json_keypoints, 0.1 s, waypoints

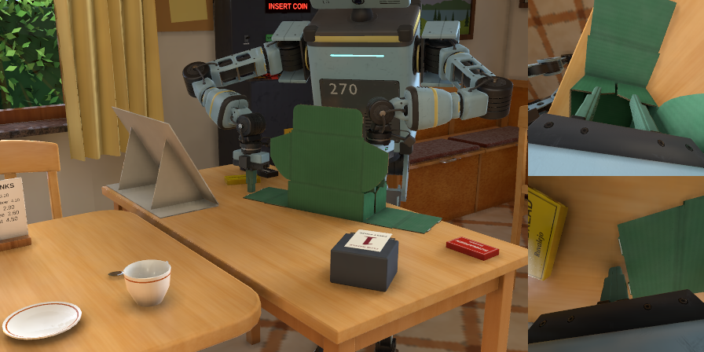R 352 -288 12, 1 -1 -100, 25 97 -1, 0. L 455 130 88, 0 0 -100, 97 -25 0, 52. Base. Camera 2043 403 541, -90 -34 -26, -35 94 -1
{"right": {"points": [351.2, -286.9, 132.1, 349.4, -297.8, 12.2, 354.3, -278.4, 12.1]}, "left": {"points": [455.1, 131.0, 208.1, 490.0, 121.6, 88.1, 420.4, 139.2, 88.0]}, "base": [0.0, 0.0, 0.000]}

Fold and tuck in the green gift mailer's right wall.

{"right": {"points": [353.9, -275.2, 128.0, 352.2, -285.1, 8.0, 357.1, -265.6, 8.0]}, "left": {"points": [457.0, 131.4, 201.1, 492.7, 122.0, 81.5, 423.8, 139.4, 80.7]}, "base": [-0.8, -0.1, 0.000]}
